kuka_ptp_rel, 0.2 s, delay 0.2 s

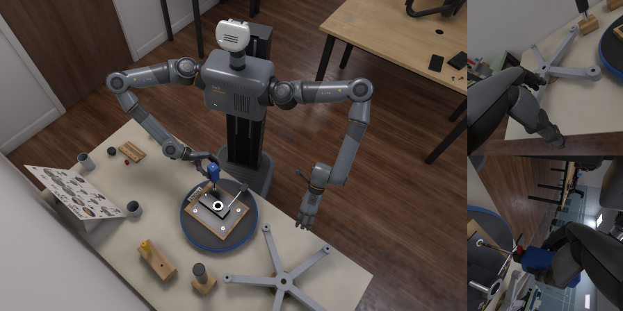R joints 75 76 -116 128 3 24 -24, 371 -11 230, 46 71 -53, -85 53 -2, 35, tips 14 20 123, 26 71 124, 6 72 124, -15 72 121. L joints 63 118 -101 115 -93 14 -166, 419 427 202, 0 0 -100, -100 0 0, 96, tips 17 13 122, 29 -106 123, 6 -107 125, -18 -107 121. Torso joints 612. Base. Camera 1021 329 1516, -50 -18 -84, -33 94 -1

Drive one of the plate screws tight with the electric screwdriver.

R: PTP_REL {A1 -0.13, A2 0.06, A3 0.01, A4 0.01, A5 -0.01, A6 0.01, A7 -0.14}
R: GRIP(20.2)
L: PTP_REL {A1 0.01, A2 0.02, A3 0.03, A4 0.05, A5 -0.16, A6 0.05, A7 0.17}
